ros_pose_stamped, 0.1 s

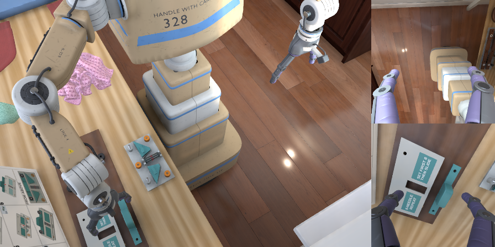R 431 -468 797, 0 1 -100, -31 95 1, 111, tips 0 -64 146, 0 63 147. L 357 200 971, 0 0 -100, 0 -100 0, 126, tips 0 75 146, 0 -74 147. Base. Camera 770 -404 1778, -44 24 -86, 50 87 -1
right_pose: {position: {x: 0.4310, y: -0.4680, z: 0.7974}, orientation: {x: 0.158, y: -0.987, z: -0.005, w: 0.000}}
right_gripper: {position: 0.1111}
right_thumb: {thumb_x: 0.0000, thumb_y: -0.0644, thumb_z: 0.1456}
right_index: {index_x: 0.0000, index_y: 0.0633, index_z: 0.1468}
left_pose: {position: {x: 0.3569, y: 0.1996, z: 0.9715}, orientation: {x: -1.000, y: 0.000, z: 0.001, w: 0.000}}
left_gripper: {position: 0.1261}
left_thumb: {thumb_x: 0.0000, thumb_y: 0.0746, thumb_z: 0.1460}
left_index: {index_x: 0.0000, index_y: -0.0740, index_z: 0.1466}
base: {forward: 0.0000, left: 0.0000, turn_left: 0.000}

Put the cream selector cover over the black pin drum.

right_pose: {position: {x: 0.4425, y: -0.5035, z: 0.8055}, orientation: {x: 0.058, y: -0.998, z: 0.000, w: -0.001}}
right_gripper: {position: 0.1120}
right_index: {index_x: 0.0000, index_y: 0.0634, index_z: 0.1470}
left_pose: {position: {x: 0.3566, y: 0.1996, z: 0.9717}, orientation: {x: -1.000, y: 0.000, z: 0.001, w: 0.000}}
base: {forward: 0.0002, left: 0.0000, turn_left: 0.000}
